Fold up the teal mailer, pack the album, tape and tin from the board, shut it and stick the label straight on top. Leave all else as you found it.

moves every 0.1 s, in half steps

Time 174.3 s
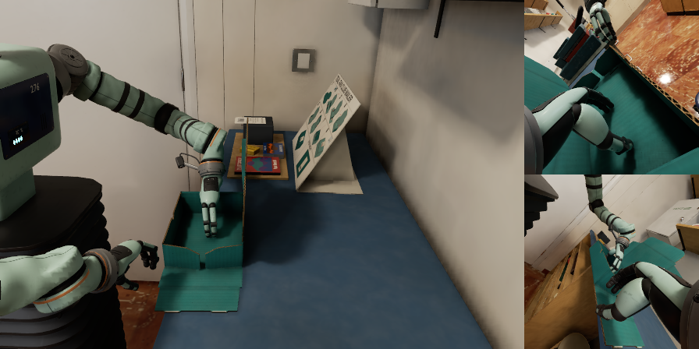C525 R446615398521589541539454580032t512517604i518562605m503562605e381558315 L471622454501600499485501599061t513498604i517423605m503424605e431583539

R477540475527522484500e368624527
R479542476527522484500e361634554
R480544475527524484500e367630582
R482544476527524484500e380618603
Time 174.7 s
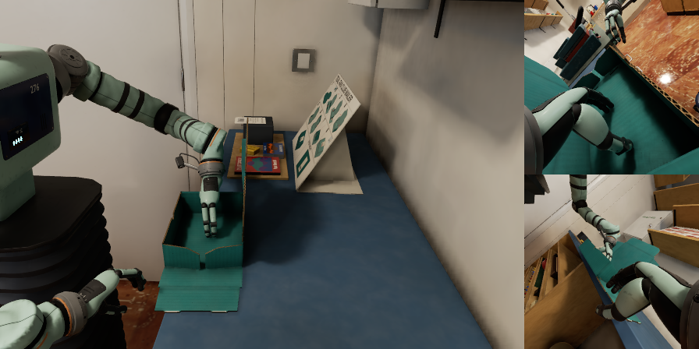C525 R441623392538576553544435562032t512517604i518562605m503562605e353584326 L471622454501600499485501599061t513498604i517423605m503424605e431584539

R486534483518518487500e418580588
R494516494508510494500 Lm499493502
hold
hold
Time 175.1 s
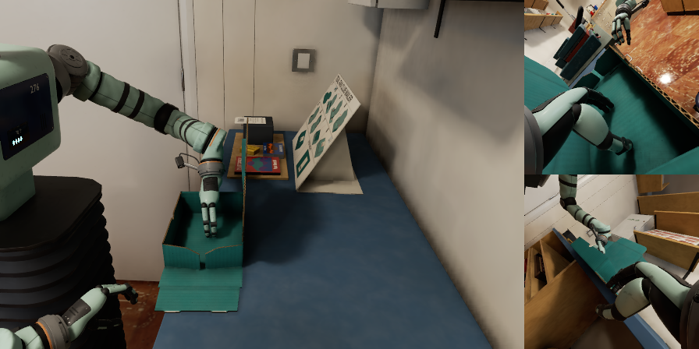C525 R439627390547569555545427552032t512517604i518562605m503562605e343594337 L471622455501600499485501599061t513497604i517423605m503423605e431584539

hold
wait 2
R506500500
Lt500498501
hold
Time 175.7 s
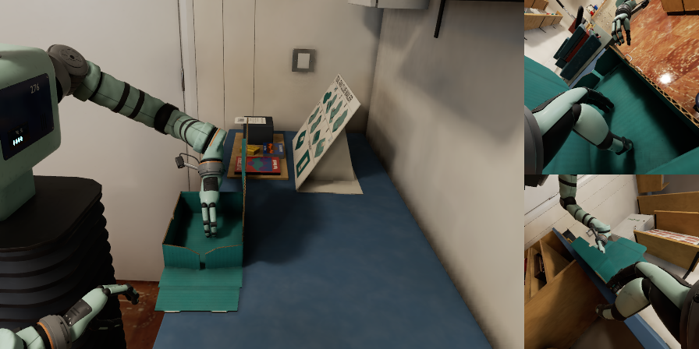C525 R439628390547569555545427552032t512517604i518562605m503562605e343595337 L471622454501600499485501599061t513497605i517423605m503424605e431584539

hold
Lm499493501
R506506500503502497500
R510532496511508489500 Lt500498500
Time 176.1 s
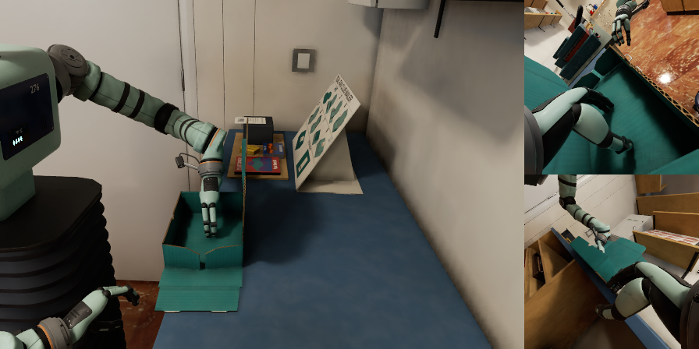C525 R440629390550566556544425550032t512517604i518562605m503562605e343596338 L471622454501600500485500599061t513497605i517423605m503424605e432583539

R517554494518514482500e489576605
R534556500518516482500e511580616 Lm500493502
R548542506514512486500e537564593
R549508507506506497500e537536548 Lt500499500
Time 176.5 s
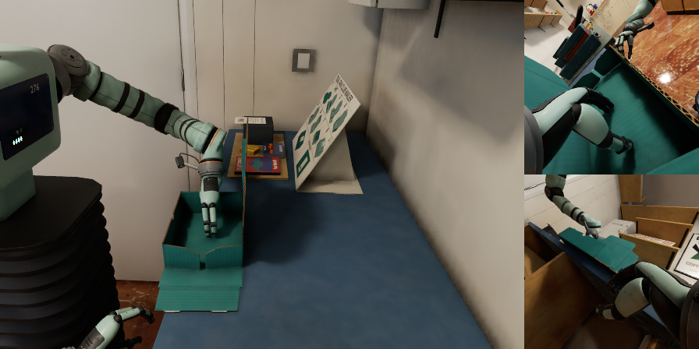C525 R448639390562552558538415536032t512517604i518562605m503562605e345611360 L471622455501600500485501599061t513497605i517423605m504423605e432583539

R542476506499502504500
R524456501494500506500
R510446501494500506500
R506442503493500507500 Lt499499500
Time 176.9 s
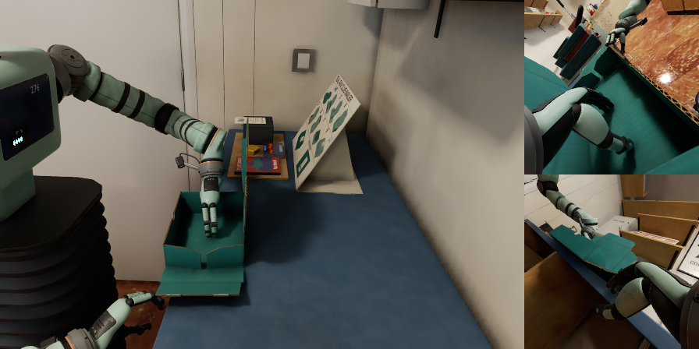C525 R452629390560557556541418539032t512517604i518562605m503561605e347611358 L471622454501600499485501599061t513497605i517423605m503423605e432583539

R506442506493498510500m500501500
R507444510493494510500
R508444514493490510500 Lt499500500
R510446518492488508500
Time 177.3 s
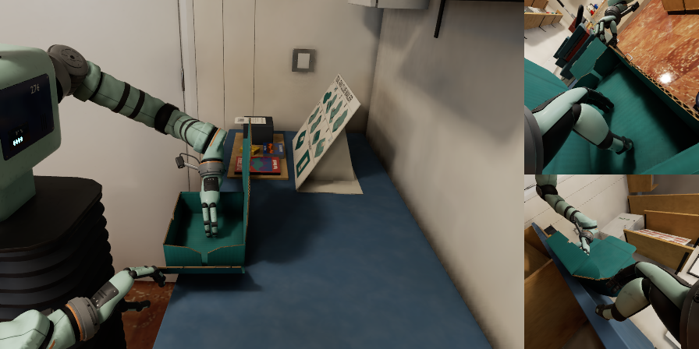C525 R452617393553564555545423546032t512517604i518562605m504561605e349604345 L471622454501600499484501599061t513497605i517423605m503423605e431583539

R508450525492488508500e538452434
R507454533492488508500m500502500e547448434 Lt498500500m501494502
R506458537492486508500
R507464541490486510500m500501500
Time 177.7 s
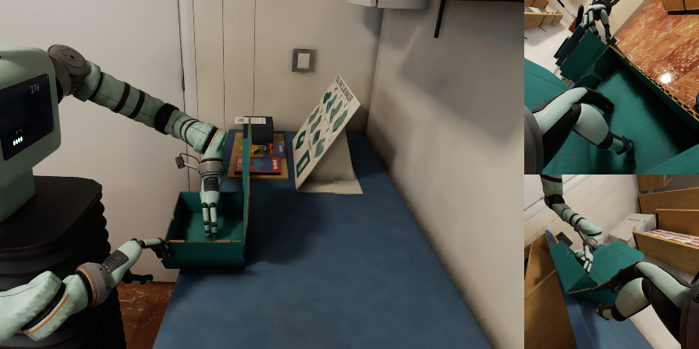C525 R453608400544571555544430556032t512517604i518560605m503562605e359593331 L471622454501600499484501599061t513497605i517423605m503423605e431583539

R506468545489486508500m500499500
R506474548487482510500
R506480548486480511500
R507488547483478511500i500503501 Lt497500499
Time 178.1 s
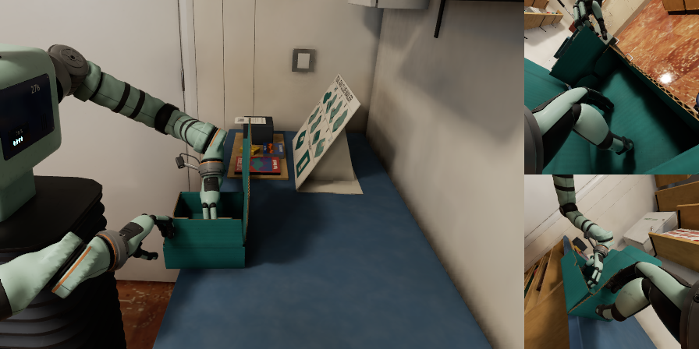C525 R453604410531579552541439568031t512517604i517560605m503561605e376580323 L471622454501600499484501599061t513497604i517423605m503423605e431583539

R507496544480476511500
R510506535479472510500i501503501
R513512527476472510500 Lt497500500m501494502
R513518521475474511500
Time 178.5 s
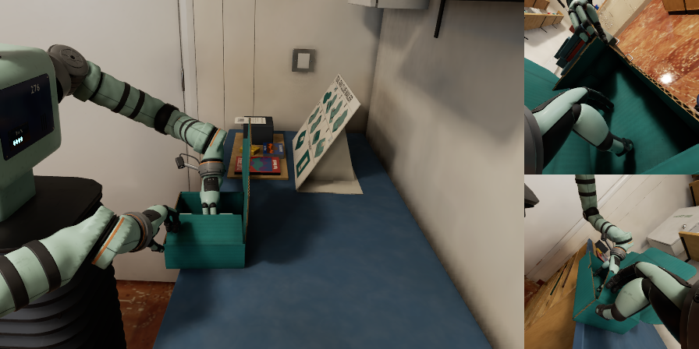C525 R455606416515589542530455584031t512517604i518561605m503561605e393576324 L471622454501600499484502599062t513498604i517423605m503423605e431584540

R514520517470478510500
R514518511469480508500i500503500 Lm502494502
R516516507469478508500 Lt497500501
R517516506470476507500i499500500
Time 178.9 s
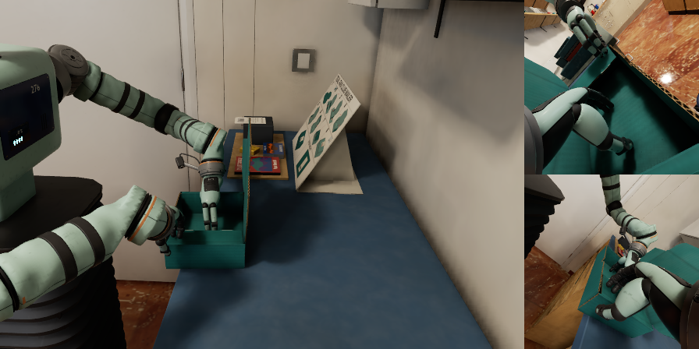C525 R457610418503597523517477596033t512517604i518564606m504561604e407571329 L471622454501600499484501599061t513497604i517423605m503423605e431584539

R516522507473476504500i499498500
R511534511482478501500
R508544511487482501500 Lt496501500
R504538507484488501500m500499501
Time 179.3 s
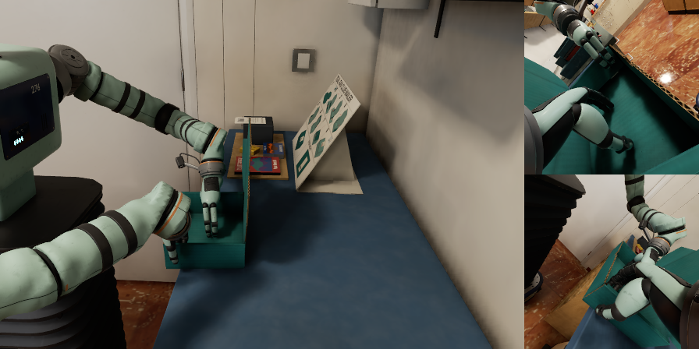C525 R459617420500599510502490599033t512517604i517563606m503563605e416572335 L471622454501600499484501599061t513497605i517423605m504423605e432583539

R503526503477494500500m500498501
R503516503469498500500i500498499 Lt496502499
R503506503463500500500m500498500 Lm501494501
R503502503462500501500m500498500 Lt495502499
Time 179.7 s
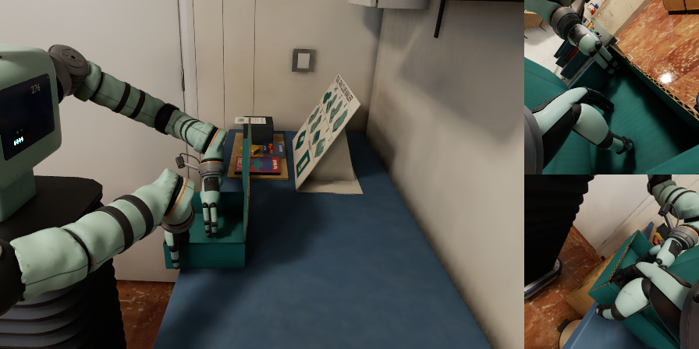C525 R459620420500599486500514599032t512517604i517562605m503562606e423568340 L471622454501600499484501599061t513497605i517423605m504423605e431583539

R503504503465498501500
R503504500479498501500
Ri501499500m500497500
Lm501496502
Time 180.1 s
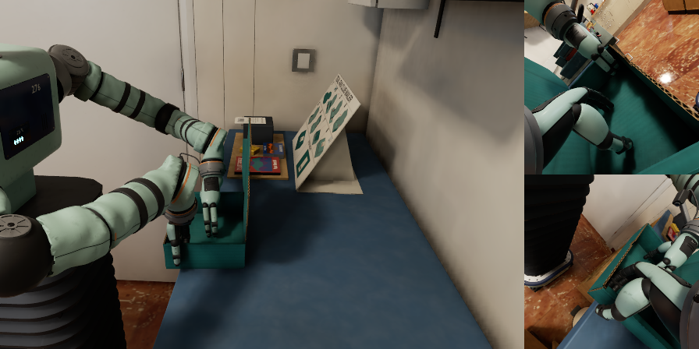C525 R460619420500596474499526596032t512517604i518561605m504562605e429564345 L471622455501600499484501599061t513496604i517423605m503422605e432583539

Ri500499501m499497500 Lt495504500
Rt500503500i500501501m499499500
R503506494500500500500t500509500 Lm502496502
R504506493500498500500t500512500i500501500m500499500 Lt495504499
R506506492500496500500t501505499i499494499m500497500
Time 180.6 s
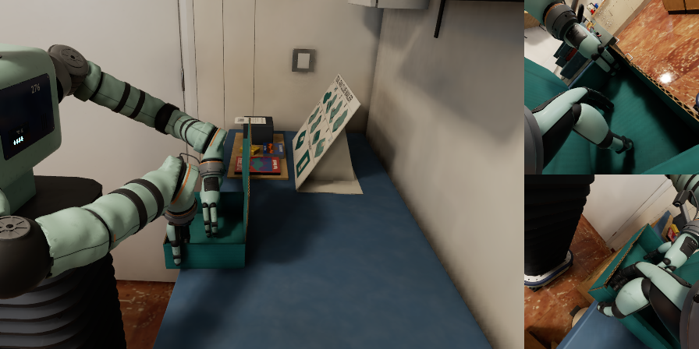C525 R460620420500597474498526597027t512523605i518563606m504563605e429565345 L471622454501600499484501599061t513497605i517423605m503423605e432583539

R507506493501496501500
R507506493t500500499 Lt495504499m502496502
R508504492500498500500i500494499
R507504490506498500500
